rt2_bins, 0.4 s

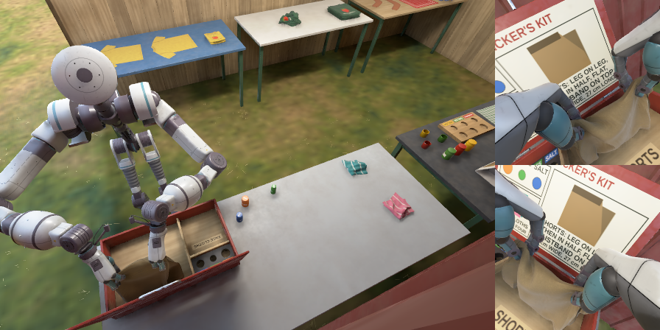R 812 -116 206, 1 13 -99, 99 16 3, 4, tips 22 47 153, 29 69 155, 6 73 153. L 811 52 207, 1 -13 -99, -99 13 -2, 3, tips 23 -49 152, 29 -72 154, 6 -74 153. Base. Camera 1309 272 1369, -57 24 -78, 38 93 0

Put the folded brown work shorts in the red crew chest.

0 103 127 115 128 128 128 255 128 128 128 128 128 128 128 128 128 102 127 114 128 128 128 255 128 128 128 128 128 128 128 128 128 128 128 128
